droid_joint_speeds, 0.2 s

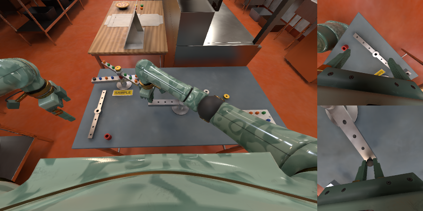R joints 52 -5 -59 69 83 -129 34, 451 33 104, 0 -5 -100, -94 35 -2, 19. L joints 34 77 -40 118 110 -105 9, 354 395 187, 0 -2 -100, 87 50 0, 110. Torso joints 445. Base. Camera 102 -1 617, 51 -1 -86, -3 -100 0

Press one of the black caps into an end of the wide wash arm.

[-0.05, 0.00, -0.03, -0.10, -0.17, 0.20, -0.16, 1.00, 0.00, 0.00, 0.00, 0.00, 0.00, 0.00, -0.01, 0.00, 0.000, 0.000, 0.000, 0.00]
